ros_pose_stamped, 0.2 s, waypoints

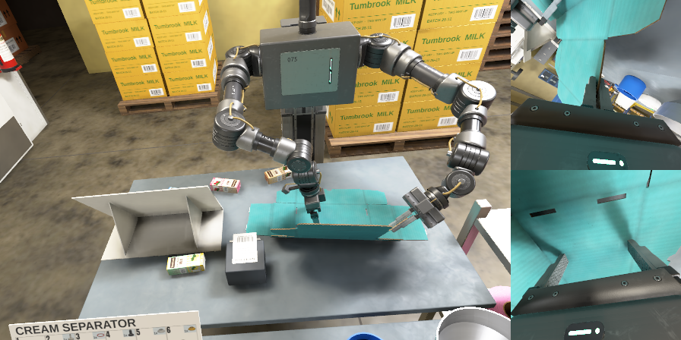R 493 -12 796, 1 21 -98, -100 5 0, 110. L 676 181 930, 27 -83 -48, 76 49 -43, 3. Base. Camera 1298 -145 1685, -77 -7 -63, -1 100 -9
right_pose: {position: {x: 0.4930, y: -0.0116, z: 0.7964}, orientation: {x: -0.686, y: 0.720, z: 0.071, w: 0.075}}
right_gripper: {position: 0.1095}
left_pose: {position: {x: 0.6758, y: 0.1813, z: 0.9295}, orientation: {x: 0.314, y: 0.802, z: -0.393, w: 0.321}}
left_gripper: {position: 0.0031}
base: {forward: 0.0000, left: 0.0000, turn_left: 0.000}

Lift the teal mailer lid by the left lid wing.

right_pose: {position: {x: 0.4922, y: -0.0119, z: 0.7823}, orientation: {x: -0.689, y: 0.718, z: 0.071, w: 0.075}}
right_gripper: {position: 0.1100}
left_pose: {position: {x: 0.6521, y: 0.1862, z: 0.9298}, orientation: {x: 0.425, y: 0.763, z: -0.392, w: 0.289}}
left_gripper: {position: 0.0042}
base: {forward: -0.0001, left: 0.0000, turn_left: 0.000}
